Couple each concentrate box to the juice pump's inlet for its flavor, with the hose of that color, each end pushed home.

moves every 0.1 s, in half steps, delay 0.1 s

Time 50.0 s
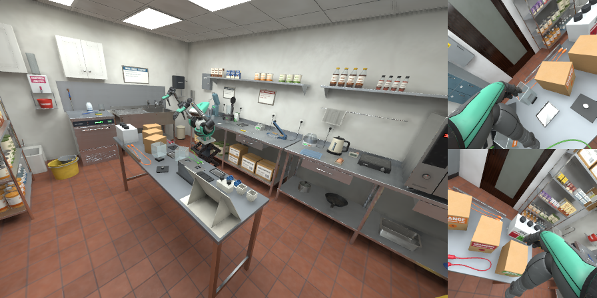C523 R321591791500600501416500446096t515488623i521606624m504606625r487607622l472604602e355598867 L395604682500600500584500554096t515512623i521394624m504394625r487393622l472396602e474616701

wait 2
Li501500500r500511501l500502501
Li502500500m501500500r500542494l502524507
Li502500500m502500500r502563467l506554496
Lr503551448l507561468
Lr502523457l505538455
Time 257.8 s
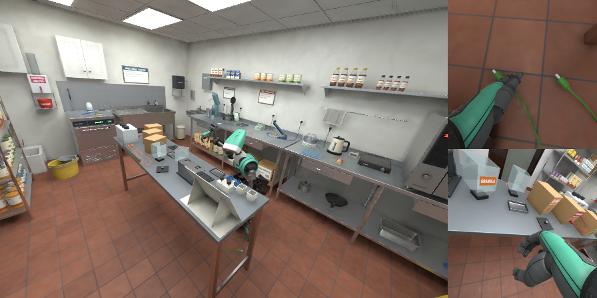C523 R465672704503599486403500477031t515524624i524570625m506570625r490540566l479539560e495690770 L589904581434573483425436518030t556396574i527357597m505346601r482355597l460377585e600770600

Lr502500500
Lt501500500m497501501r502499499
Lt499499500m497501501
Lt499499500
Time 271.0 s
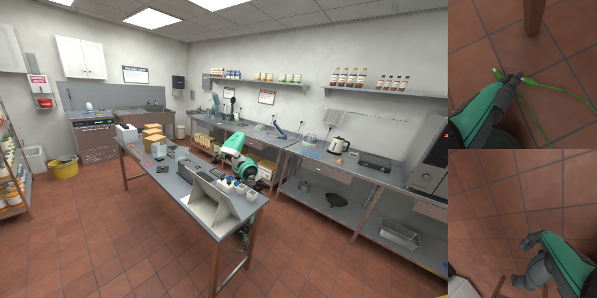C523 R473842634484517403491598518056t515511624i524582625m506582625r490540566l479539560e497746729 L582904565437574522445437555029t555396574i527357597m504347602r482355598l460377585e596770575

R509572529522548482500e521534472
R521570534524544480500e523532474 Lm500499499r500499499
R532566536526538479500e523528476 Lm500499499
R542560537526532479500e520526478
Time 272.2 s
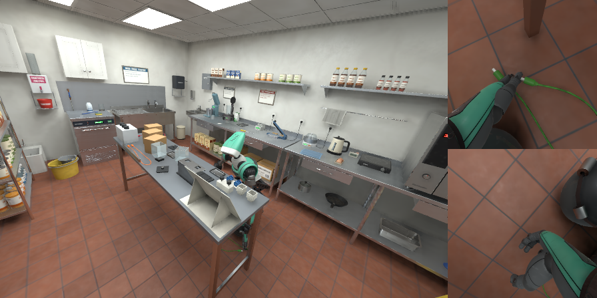C523 R488875651449564443542577548056t515511624i524582625m506582625r490540566l479539560e508761718 L582904565437574522445437555029t555396574i527357597m505346602r482355597l460377585e596770574

hold
hold
L502486500
L502474500500500502500
L507470493503498508500
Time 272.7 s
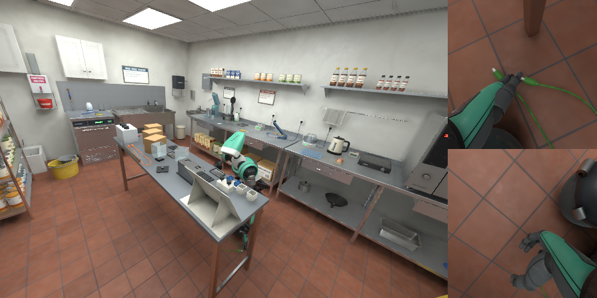C523 R488875651449564443543577548056t515511624i524582625m506582625r490540566l479539560e508761718 L582903565437574522445437554029t555396574i527357597m505346602r482355597l460377585e597769572

L509474493507496515500
L513476489508496519500
L515478492508496519500
L515482490508494519500
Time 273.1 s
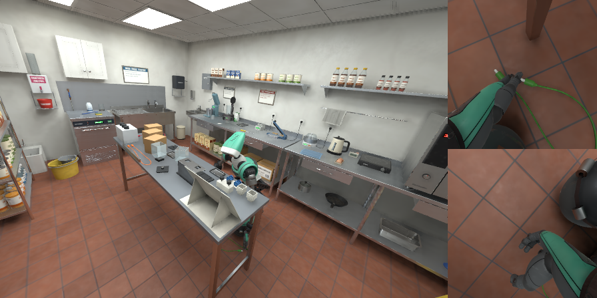C523 R488875651449564443543577548056t515511624i524582625m506582625r490540566l479539560e508761718 L583898564430568523449431551029t555396574i527357597m505346602r482355597l460377585e603765565

L515486492508494519500
L513488491510494519500
L513490491508496519500
L507492493505496513500
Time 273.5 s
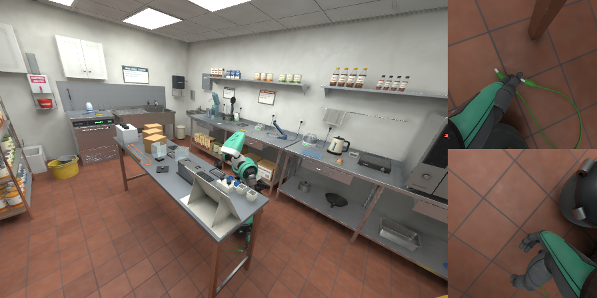C523 R488875651449564443543577548056t515511624i524582625m506582625r490540566l479539560e508761718 L586894562421556524458421545029t555396574i527357597m505346602r482355597l460377585e604766566

L502496500504498504500
hold
hold
hold
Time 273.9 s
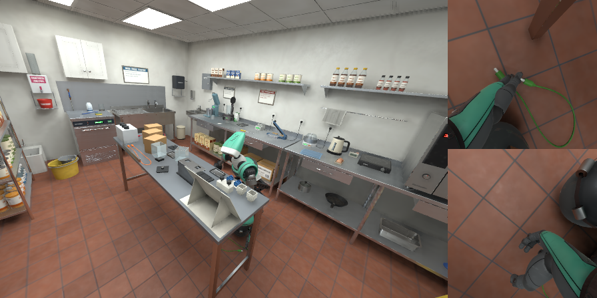C523 R488875651449564443543577548056t515511624i524582625m506582625r490540566l479539560e508761718 L587893561418551525462418542029t555396574i527357597m505346602r482355597l460377585e603767569

hold
L498500500 B500500502
L496500502500502500500 B500500504
L492500501 B500501505
L490500501500502500500 B500501506
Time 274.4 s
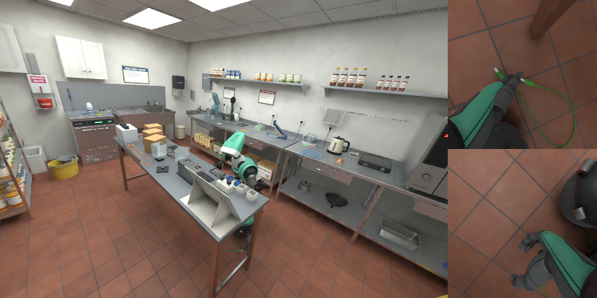C523 R488875651449564442542577548056t515511624i524582625m506582625r490540566l479539560e507761717 L587893561418551525462418542029t555396574i527357597m505346602r482355597l460377585e604767569

L490500503500504500500 B501501508
L487500505 B501501510
L485498505500504500500 B501501511
L483498504500506500500 B500501512
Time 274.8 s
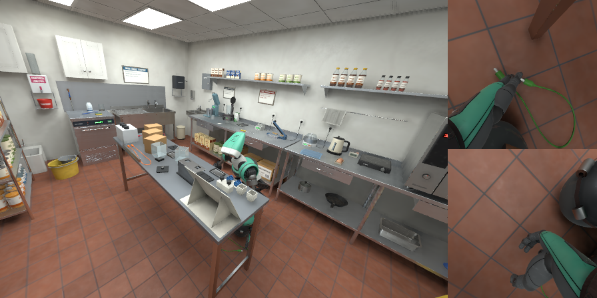C523 R488875647451564441541577549056t515511624i524582625m506582625r490540566l479539560e506761715 L587893561418551524461418542029t555396574i527357597m505346602r482355597l460377585e605766567

L483498504500506500500 B500501513
L479500504500506500500 B500502514
L477500506500506500500 B501502516
L477500506500508500500 B501502517
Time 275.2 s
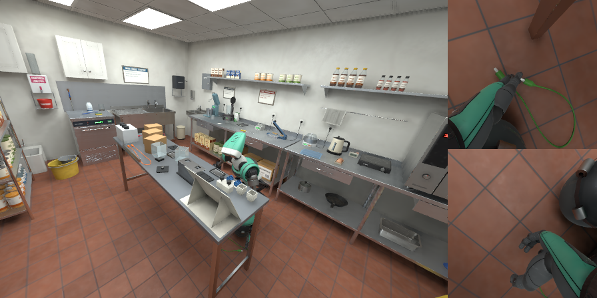C523 R489875643453564439539577551056t515511624i524582625m506582625r490540566l479539560e504761711 L587893561418551524461418542029t555396574i527357597m505346602r482355597l460377585e608766565

L477500506500508500500 B501501518
L475500505500508500500 B501502519
L471498507500508502500 B501502521
L471500507500508502500 B501502521
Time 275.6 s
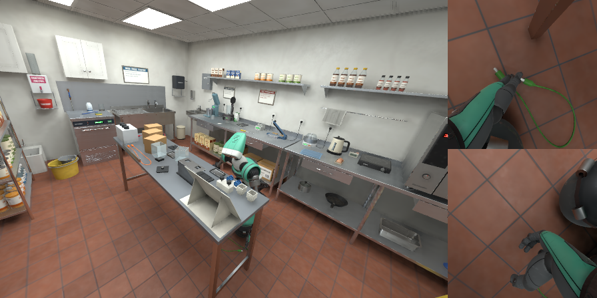C523 R490875636456564437537577553056t515511624i524582625m506582625r490540566l479539560e501761705 L587893561418551525461418542029t555396574i527357597m505346602r482355597l460377585e611766563

L471500507500508500500 B501502522
L469498509500510500500 B501503523
L467498507500510500500 B501503524
L469500509500510500500 B501502524
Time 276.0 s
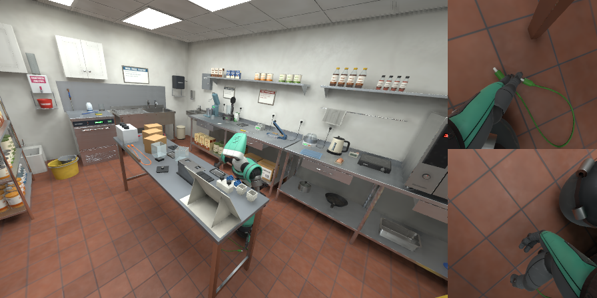C523 R491875628460564434533577555056t515511624i524582625m506582625r490540566l479539560e499761698 L587893561418551525462418543029t555396574i527357597m505346602r482355597l460377585e615765561

L467500511500510500500 B501502524
L467500511500510500500 B501503525
L465500508500510500500 B501503526
L467500509500510500500 B501503526
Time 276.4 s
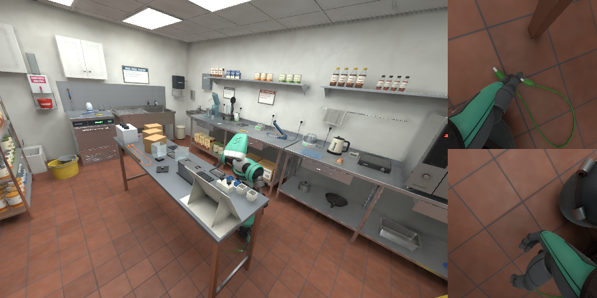C523 R494875620465564432529577557056t515511624i524582625m506582625r490540566l479539560e496761690 L587893561418551524462418543029t555396574i527357597m505346602r482355597l460377585e620765560

L465498508500510500500 B501502526
L465498508500512500500 B501503526
L465500510500512500500 B502503526
L465500510500510500500 B502503526
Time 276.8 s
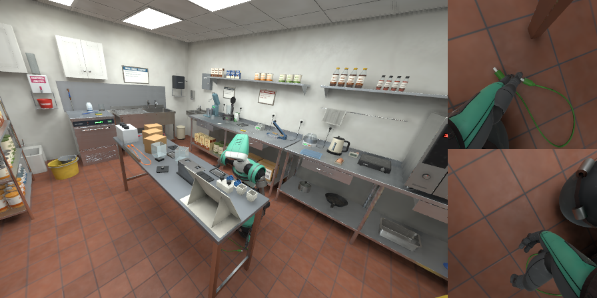C523 R497875611470564429525577559056t515511624i524582625m506582625r490540566l479539560e494761681 L587893561418551525462418543029t555396574i527357597m505346602r482355597l460377585e625766560

L463500508500510500500 B501502526
L465498508500510500500 B501502526
L467498511500510500500 B501503526
L467500509500510500500 B501503526
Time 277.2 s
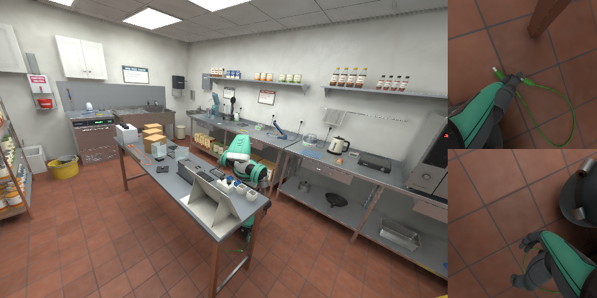C523 R500875603476564427520577561056t515511624i524582625m506582625r490540566l479539560e492761673 L586893561418551524461418543029t555396574i527357597m505346602r482355597l460377585e629766560

L467500509500510500500 B501503525
L467498507500510502500 B501502524
L469498509500510500500 B501502523
L469500509500510500500 B501502523
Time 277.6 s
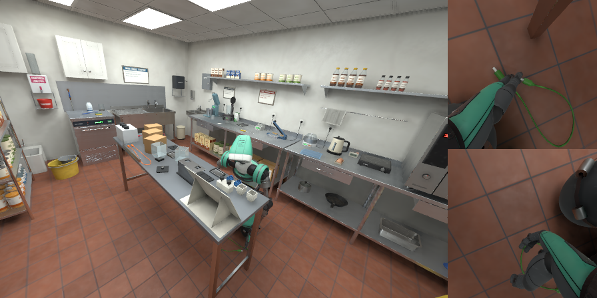C523 R505875595481564426516577562056t515511624i524582625m506582625r490540566l479539560e491761664 L587893561418551524462418543029t555396574i527357597m505346602r482355597l460377585e633767561

L471500507500510500500 B501503522
L471500507500508500500 B501503522
L473500507500508500500 B501502521
L473498509500508500500 B501502520
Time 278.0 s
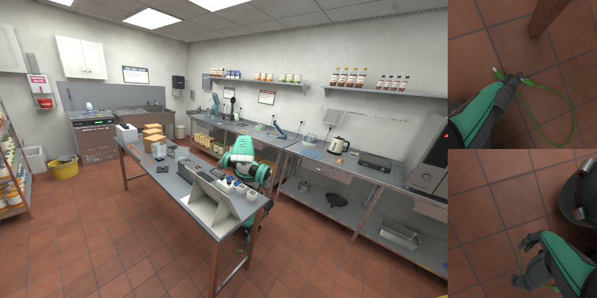C523 R509875588486564425512577563056t515511624i524582625m506582625r490540566l479539560e491761656 L587893561418551524462418543029t555396574i527357597m505346602r482355597l460377585e637767563

L475498505500508500500 B501502518
L477500506500506500500 B501502517
L479500504500506500500 B501501516
L479500506500506500500 B500501515
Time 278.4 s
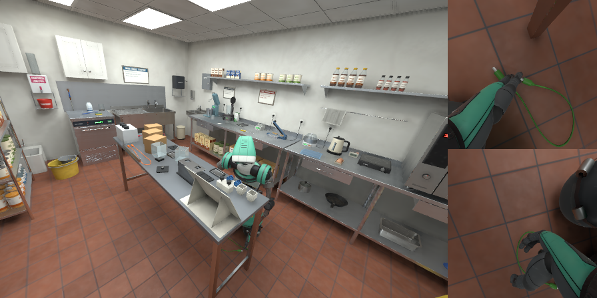C523 R512875583490564424509577564056t515511624i524582625m506582625r490540566l479539560e491761649 L587893561418551525462418543029t555396574i527357597m505346602r482355597l460377585e639768564

L481498504500506500500 B500501514
L483498504500506500500 B501502513
L485500505 B501502511
L488500503500504500500 B501501509
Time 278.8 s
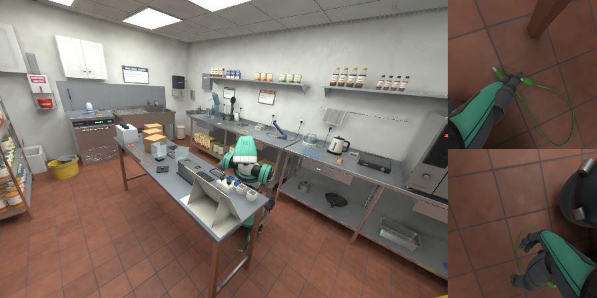C523 R515875579493564424506577564056t515511624i524582625m506582625r490540566l479539560e492761645 L587893561418551525462418543029t555396574i527357597m505346602r482355597l460377585e641768565

L490500503 B500500508
L492498501500502500500 B500500507
L492500503500502500500 B500501506
B500501504
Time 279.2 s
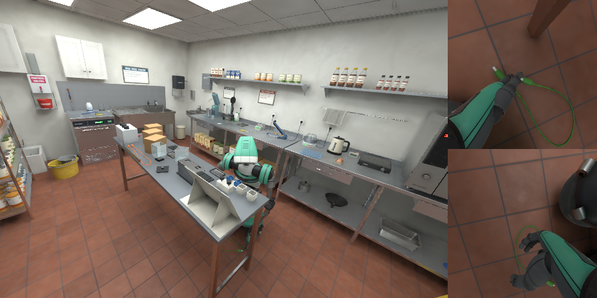C523 R517875577494564423505577564056t515511624i524582625m506582625r490540566l479539560e492761642 L587893561418551524462418542029t555396574i527357597m505346602r482355597l460377585e641769566

L496500500 B500500503
hold
hold
hold
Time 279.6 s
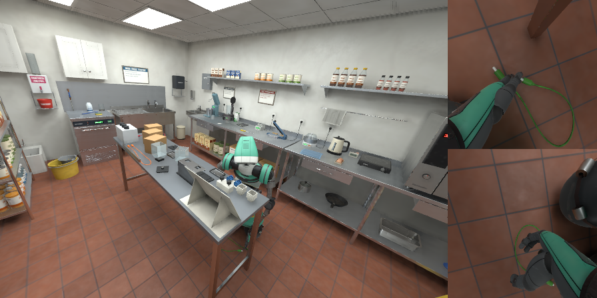C523 R518875576495564423504577564056t515511624i524582625m506582625r490540566l479539560e492761641 L587893561418551524461418542029t555396574i527357597m505346602r482355597l460377585e642769567

Lt501501500i500499499
Lt504503502i502499498m500500499
Lt508506504i504498497m500498498r498499499l498500499
Lt511512508i506498497m501497496r496498497l495500498
Lt507510508m501497496r495498497l492499497
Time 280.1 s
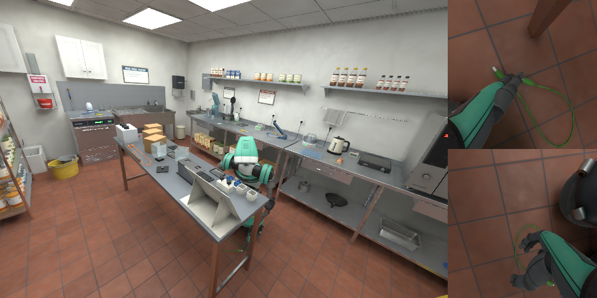C523 R518875576495564423504577564056t515511624i524582625m506582625r490540566l479539560e492761641 L587893561418551524461418542033t559399576i529356596m505346601r482355597l460377585e642769567

Lt506508505i503499499r497498497l493499497
Lt501504505
Ll498500500
Lt501502502
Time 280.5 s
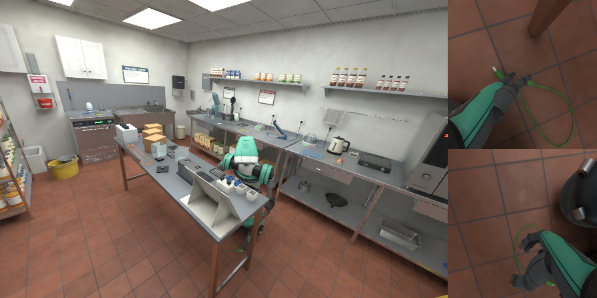C523 R518875576495564423504577564056t515511624i524582625m506582625r490540566l479539560e492761641 L587893561418551524461418542045t567409585i534354593m505346601r477352593l452376582e642769567

R508498497500502498500t500506500i500495500m500495500 L502500500t502502500
R523498490500504496500 L504504498498498500500t502502500
R546498481501506494500i500495500m500495500 L506508501496498498500
R569498473501510490500t501510499i499496500m500496499l500500499 L504512502
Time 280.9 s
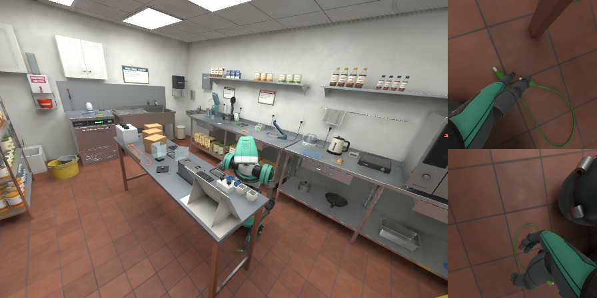C523 R520875575495564424506577564048t515515624i524579625m506579626r490540566l479539560e493761640 L587893561418552523461418543047t568411586i534354593m505346601r477352593l451376582e641769567

R586496467501514486500t500501500i500499500m500499500l501500500 L504514502
R594494464502514484500t500499500l501500500 L500514498
R599494460502514484500l500500501 L500514500
R601496460502516484500 L498512500
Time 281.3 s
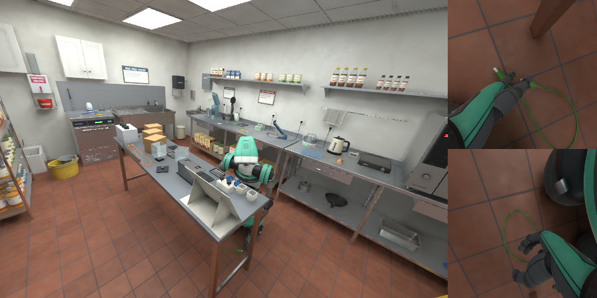C523 R536874569494565425518575564042t515519624i524576625m506576625r490540566l479539559e500765635 L588896561418552523460419543047t568412587i534354593m506346601r477352593l451376582e636770568

R598496462502516484500 L500508498m500497496
R590496465501514486500 L500506498
R571496471499510488500 L500506500
R552496479499508492500
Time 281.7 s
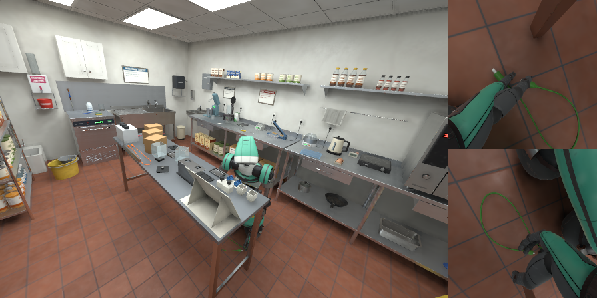C523 R555873561493567426533571562044t515518624i524576625m506576625r490540566l479539560e512769629 L588898561418552523460419543048t568412587i534354593m506345600r477352593l451376582e630771571

R529498489500504496500l500500499 L500502500e481504524
R515498495 Le486502519
hold
L500500500
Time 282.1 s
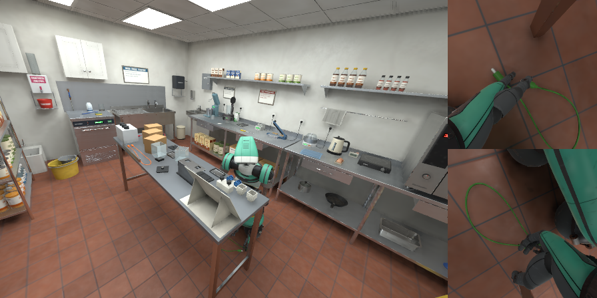C523 R563873559493567426538570561044t515518624i524576625m506576625r490540566l478539559e518770626 L587899561418552523460419543048t568412587i534354593m506344599r477352593l451376582e626772576

hold
hold
hold
Lt498495496i498501501m500499499
Lt497492492i495501502m499499499r501501502l502500501
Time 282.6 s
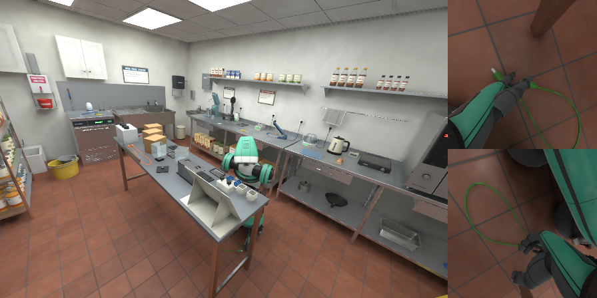C523 R563873559493567426537570561044t515518624i524576625m506576625r490540566l478539559e518770627 L587899561418553523460419543048t568412587i534354593m506344599r477352593l451376582e626772576

Lt494489490i493502503m499503503r503502503l505500502
Lt492490493r505503504l507500502
Lt491493496m499502502r504502502l507500501
Lt492496499
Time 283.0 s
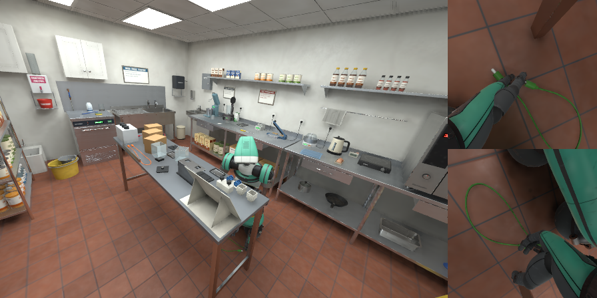C523 R563873559493567426537570561044t515518624i524576625m506576625r490540566l478539559e518770627 L588899561419554522459420544034t562400576i527356597m506346601r480355597l457376584e625772577

Lt495498500m498500501r502500500l502500500
Lt498499500l501501501
Lt500499499m497499499r502500501l500501501
Lm496499498
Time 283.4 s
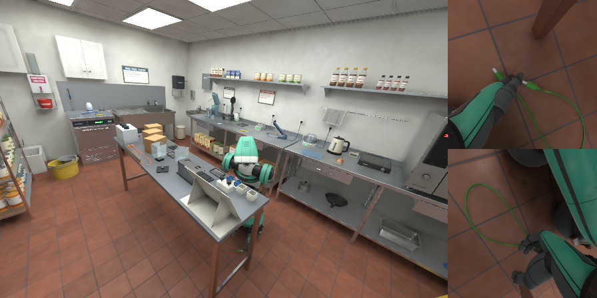C523 R563873559493567426537570561044t515518624i524576625m506576625r490540566l478539559e518770627 L588900561420557521456422544030t556397576i527356597m507348604r482355597l460377585e624772578

hold
Lm495498496r501502502
Lr501503503
Lm494497496r501502502
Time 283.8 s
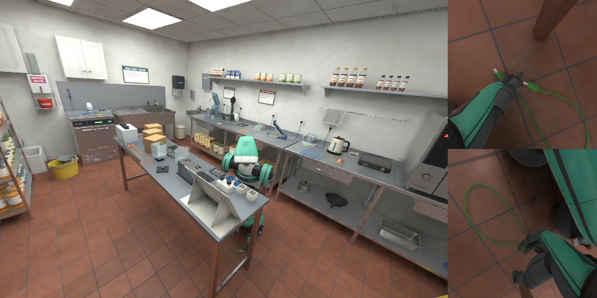C523 R563873559493567426537570561044t515518624i524576625m506576625r490540566l478539559e518770627 L588900560422559520454423545028t556396575i527356597m507350605r483356599l460377585e623772579

Lm493497497r500499498
Lm493496496
Lm492496496r500498497
Lr500498497e523498474
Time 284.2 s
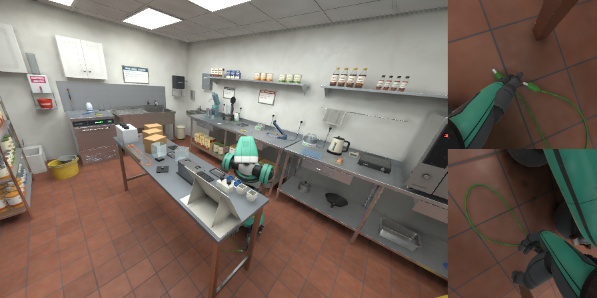C523 R563873559493567426537570561044t515518624i524576625m506576625r490540566l478539559e518770626 L588900560422559520454423545028t556396575i527356597m507350605r482357599l460377585e623772579

Lm492496496r501499498
L495486506m492495496r501500499e532498465
Lm491495496e536496462
L496484504m490495495r501499499
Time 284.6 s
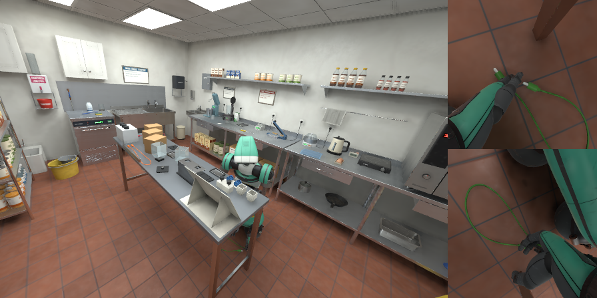C523 R563873559493567426537570560044t515518624i524576625m506576625r490540566l478539559e518770627 L588900561422559520454424545028t556396575i527356597m507350606r483356597l460377585e624772578

L496480504m490494493r500499500
L499474508m489494493
L499464508m488494493r500499500
L496456500m490497495e585482459
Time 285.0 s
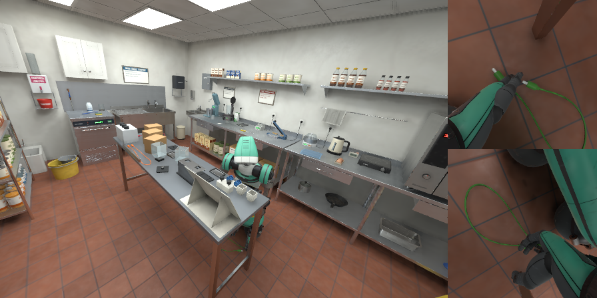C523 R563873559493567426538570561044t515518624i524576625m506576625r490540566l478539559e517770627 L588899561421557522456422545030t556396575i527356597m502346602r481354596l460377585e630772573

L491456491m494498496r504500501e573480471
L486460495501502506500m495499498e555482478
L488464497m496500499r505500501e536480466
L486460495502504502500m496496494r506499499e518474442
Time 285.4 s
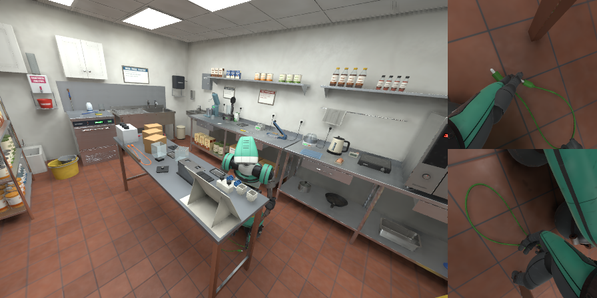C523 R563873558493567426537570561044t515518624i524576625m506576625r490540566l478539559e517770627 L587892560418553522460420544030t556396575i527356597m500346601r479354596l460377585e644769567

L488454497502504496500m497499498r507500500e504464420
L485446492501506494500m498496493r507501501e493454409
L481440488501506492500m498499498r507501501e483448410
L477436486501508492500m498499498r507499499e480448420
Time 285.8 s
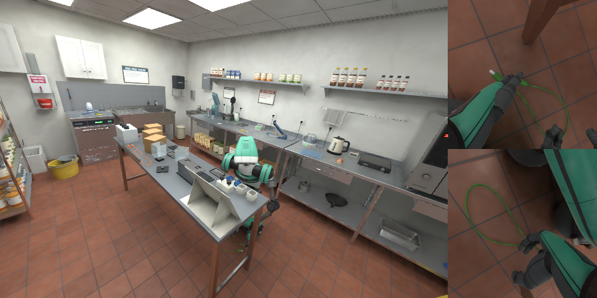C523 R563873559493567426537570561044t515518624i524576625m506576625r490540566l478539559e517770627 L585882558421556525459421546030t556396575i527356597m502346602r481356599l460377585e645762552

L469432487501508492500m498496493r506498497e479446429
L465432486499508492500m498499497
L461432486499508494500m497496492r505498497
R500500500 L459432484499510494500m497499497r505498496
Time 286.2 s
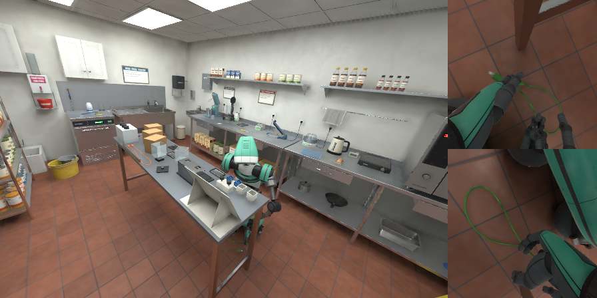C523 R563873559493567426537570561044t515518624i524576625m506576625r490540566l478539559e517770627 L579869555426561528456424548030t556396575i527356597m504347602r483357601l460377585e641750537

L459434486499510494500m497499496r504497495
L457436485497510494500m496496491r504497494
L457440487499510494500m496497492r503497494
L459444488498508496500m496498494r503497494
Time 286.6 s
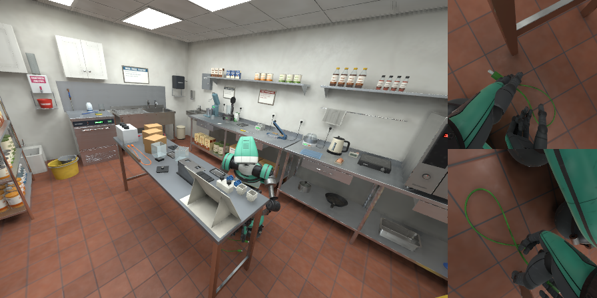C523 R563873558493567426537570561044t515518624i524576625m506576625r490540566l478539559e517770627 L571855553431565532456427552031t556396575i527356597m505344597r484355598l460377585e633739527

L465452488498508496500m497498497r502497494
L471462491m501501504r498499500
L479472494500506498500m503503507r496500501
L486482499m503504508r497502505e490484495
